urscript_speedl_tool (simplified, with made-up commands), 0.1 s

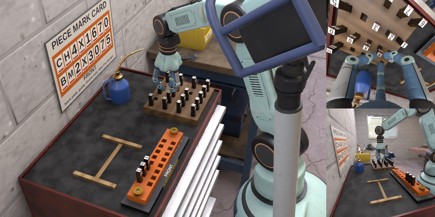R 2 829 1131, 0 100 0, -39 0 -92, 21, tips 0 -18 147, 16 9 147, -16 9 147. Base. Camera 933, -1 64 77, 100 2 0

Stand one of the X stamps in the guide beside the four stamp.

speedl(in_tool([0.006, -0.011, 0.009, 0.00, 0.00, 0.00]), a=5)
rq_move(218)
set_thumb([0.000, 0.000, 0.000])
set_index([0.000, 0.000, 0.000])
set_middle([0.000, 0.000, 0.000])
set_base([0.000, 0.000, 0.00])
